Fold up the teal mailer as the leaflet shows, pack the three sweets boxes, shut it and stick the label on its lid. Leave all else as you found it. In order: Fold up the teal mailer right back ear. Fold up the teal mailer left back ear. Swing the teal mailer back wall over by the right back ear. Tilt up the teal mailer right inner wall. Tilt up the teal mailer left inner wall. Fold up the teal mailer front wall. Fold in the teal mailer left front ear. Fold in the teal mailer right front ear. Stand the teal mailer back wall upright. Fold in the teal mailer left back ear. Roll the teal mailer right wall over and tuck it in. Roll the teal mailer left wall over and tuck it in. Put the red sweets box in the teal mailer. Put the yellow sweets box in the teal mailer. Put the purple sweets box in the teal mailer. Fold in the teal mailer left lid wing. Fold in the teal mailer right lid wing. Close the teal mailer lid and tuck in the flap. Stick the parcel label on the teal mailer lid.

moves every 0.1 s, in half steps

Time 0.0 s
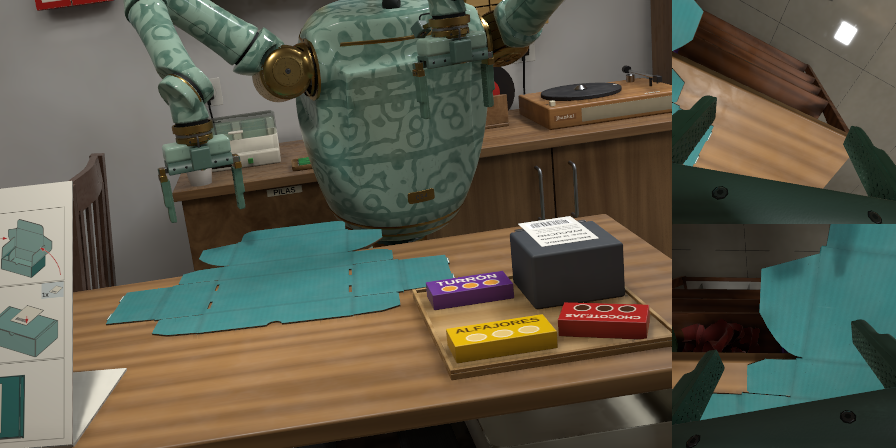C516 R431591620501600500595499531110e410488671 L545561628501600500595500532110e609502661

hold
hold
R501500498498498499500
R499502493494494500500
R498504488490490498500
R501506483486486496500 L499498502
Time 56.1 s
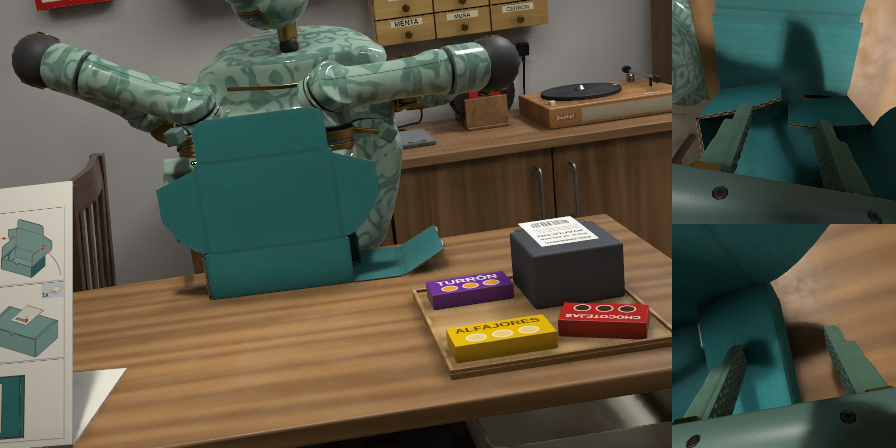C516 R436590581499585447400499499068e371516626 L491594584501600500484500401053e558540611

R531524489500498500493
R525516493
R518516494502500501492
R509518495
R500522496500500500494
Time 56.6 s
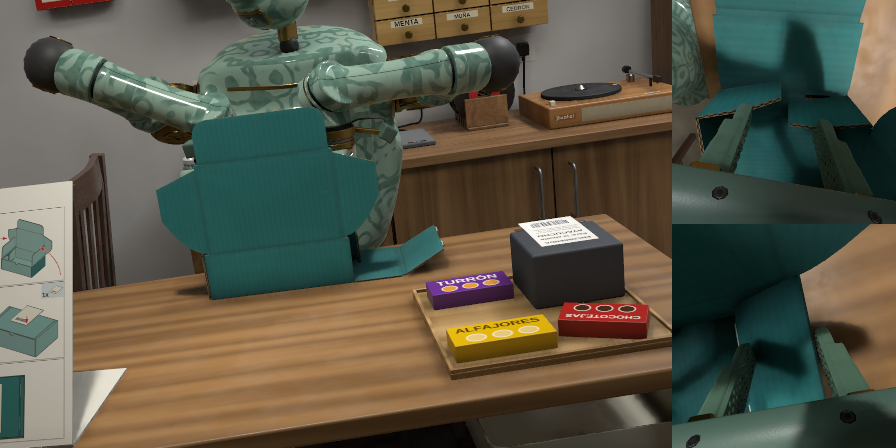C516 R442594579500585447400499498052e377518621 L491594584501600500484500401053e557540611

R494526493
R492528492500500500492
R490522492
R490522492500500500491
R490516494
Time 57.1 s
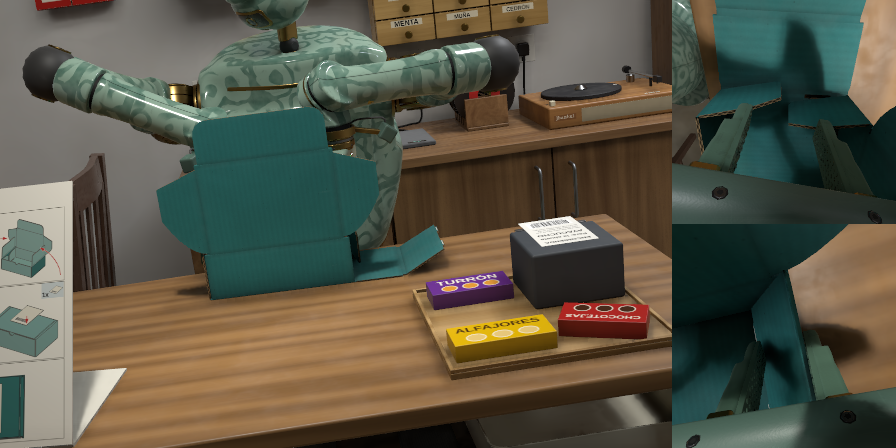C516 R440600578500585447400499498032e376521620 L491594584501600500484500401053e557540611

R492516494500500500468
R489508495
R492506494
R492504494
R492502494
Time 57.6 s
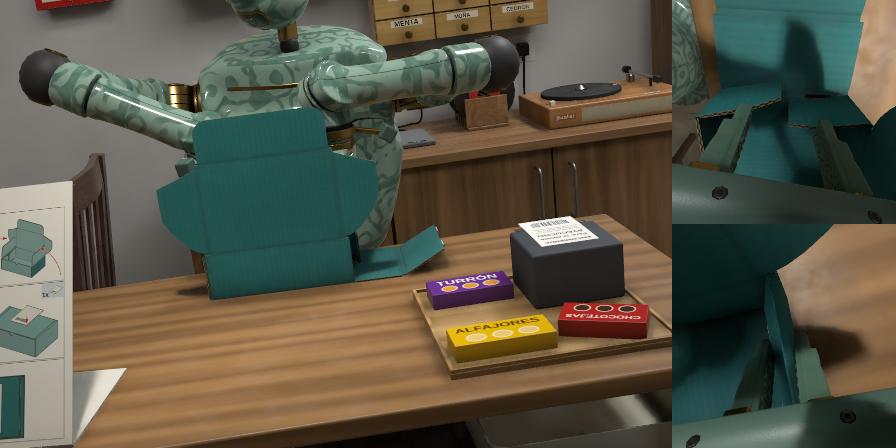C516 R438601578500585447400499498018e374522620 L491594584501600500484500401053e557540611

R491502496
R493502497
hold
hold
hold
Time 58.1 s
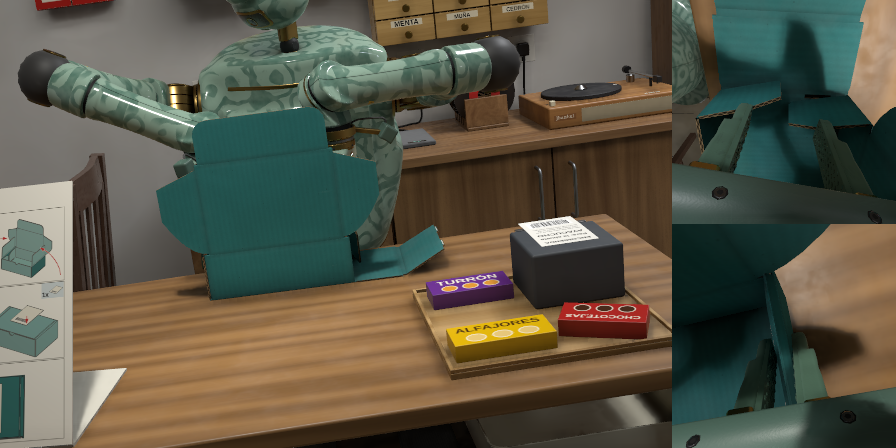C516 R438601577501585447400499498015e373523620 L491594584501600500484500401054e557540611

R494500498
R494496498
R494494498
R494492498
hold
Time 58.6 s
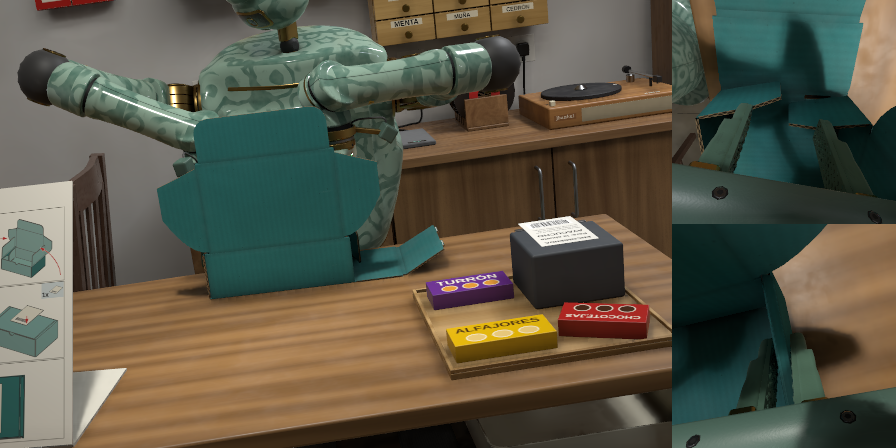C516 R437601577500585447400499498013e373522621 L491594584501600500484500401054e558540611

hold
hold
hold
R497510497500500500507
R497522497e507504494
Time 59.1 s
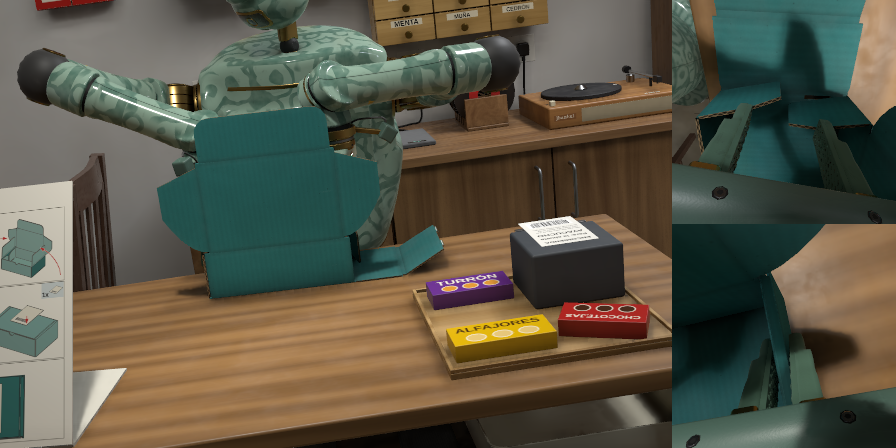C516 R437601577500585447400499498012e373523621 L491594584501600500484500401054e557540611

R496530498502502501507e508508490
R496536498
R496536498502500501500
R499530497
R497532497
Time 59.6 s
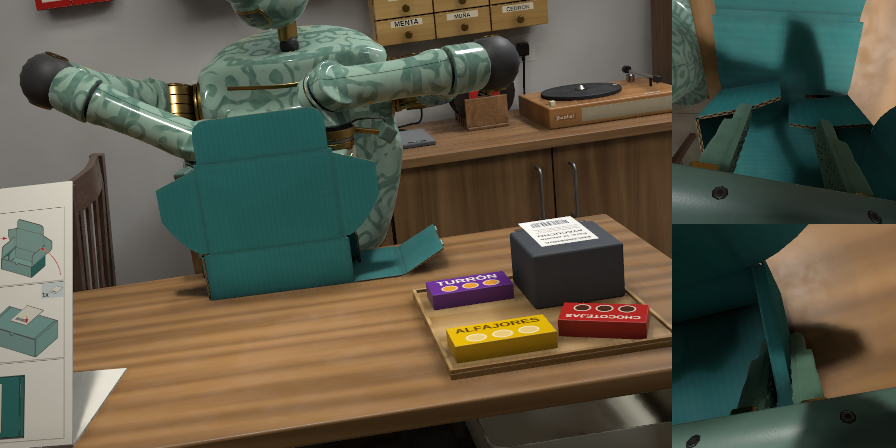C516 R437605578500586449400499499012e374524619 L491594584501600500484500401054e557540611

R498534495
R498532495
hold
R497526492488498502507
hold
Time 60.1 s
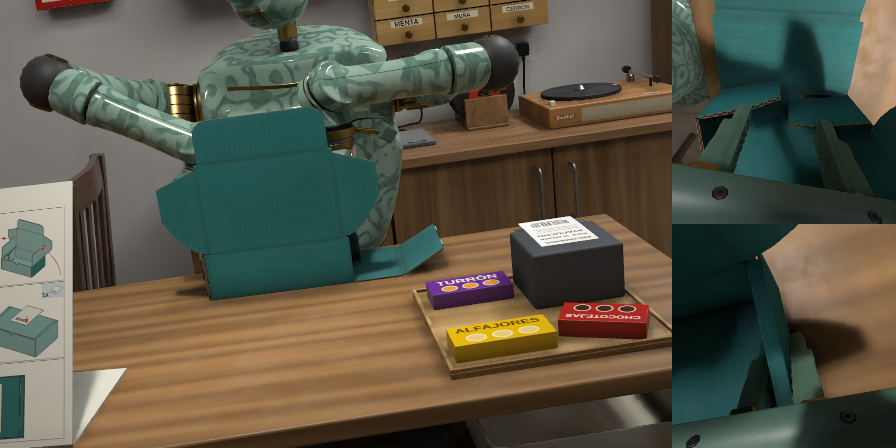C516 R437606578500587452400499499012e374525619 L491594584501600500484500401054e557540611

hold
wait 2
R498518490488498502490
R496512490
R497504488488496502495
R497498488488494502495
